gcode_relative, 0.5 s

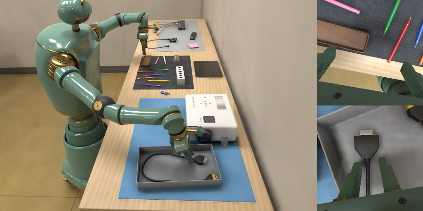R 670 -536 28, 35 0 -94, -3 -100 -2, 30. L 405 330 133, 0 0 -100, 0 -100 0, 110. Camera 616 -1195 733, -8 82 -57, 100 6 -5

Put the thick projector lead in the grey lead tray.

T1 G91 G1 X-20.9 Y4.2 Z82.3 A0.0 B0.0 C0.0 S59.0
